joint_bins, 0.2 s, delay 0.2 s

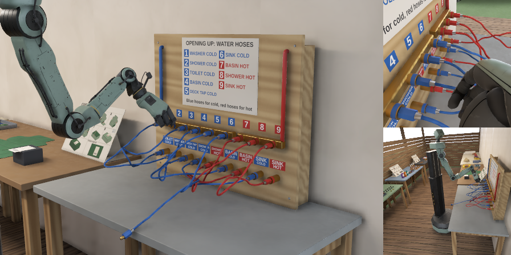R joints -37 18 105 -33 -96 102, 620 267 284, 42 38 -82, 45 -88 -17, 19, tips 22 29 128, 23 83 130, 8 53 90, -13 48 80. Torso joints 796. Base. Camera 158 -1727 683, 27 94 -20, 96 -28 -1

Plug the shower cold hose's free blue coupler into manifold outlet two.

134 117 141 133 131 119 43 128 128 128 128 128 128 128 128 128 128 128 128 128 128 128 128
